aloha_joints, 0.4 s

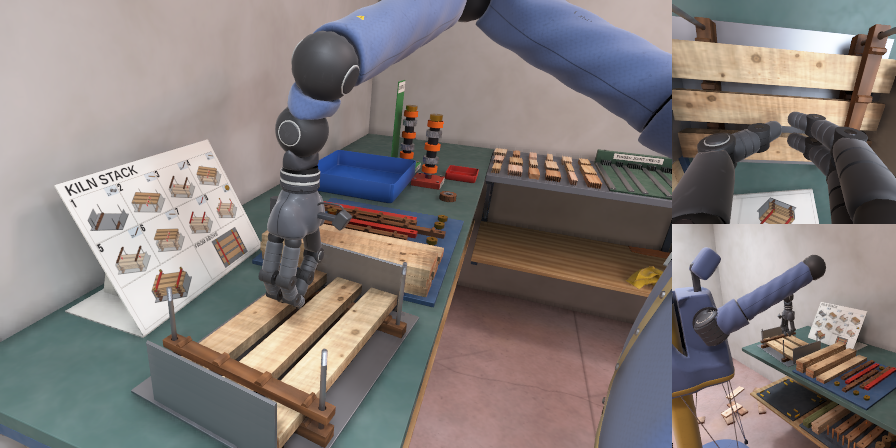R joints 117 9 -108 110 -66 19 92, 627 139 978, 0 4 -100, -17 99 4, 7, tips 0 -14 174, 15 14 176, -15 16 176. Torso joints 624. Base. Camera 193 617 1372, 55 -74 -39, -79 -61 5
[2.034, 0.150, -1.885, 1.917, -1.152, 0.340, 1.607, 0.04, 0.000, -0.014, 0.174, 0.015, 0.014, 0.176, -0.015, 0.016, 0.176, 0.624, 0.000, 0.000, 0.000]

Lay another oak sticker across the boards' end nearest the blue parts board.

[2.073, 0.312, -1.927, 1.999, -1.169, 0.350, 1.495, 0.12, 0.000, -0.021, 0.177, 0.015, 0.020, 0.178, -0.015, 0.021, 0.178, 0.624, 0.000, 0.000, 0.000]
